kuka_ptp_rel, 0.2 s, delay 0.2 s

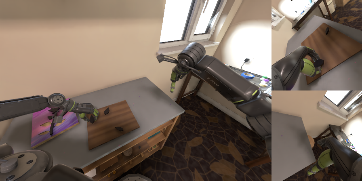R joints 88 16 -65 87 -128 98 -120, 568 -30 246, 0 0 -100, 100 0 0, 96, tips 15 -12 123, 21 106 124, 4 106 125, -13 107 122, -28 104 102. L joints 58 103 -82 115 120 -39 -58, 321 405 37, 0 0 -100, -66 75 0, 23, tips 15 -28 124, 24 -66 125, 7 -66 125, -10 -41 59, -21 -40 53. Torso joints 369. Base. Camera 103 31 548, 73 25 -64, 33 -94 0

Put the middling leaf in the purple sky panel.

R: PTP_REL {A1 0.01, A2 -0.05, A3 -0.02, A4 -0.09, A5 -0.01, A6 -0.02, A7 -0.03}
L: PTP_REL {A1 2.37, A2 0.04, A3 0.22, A4 -8.11, A5 6.60, A6 -13.24, A7 -16.33}
L: GRIP(7.8)
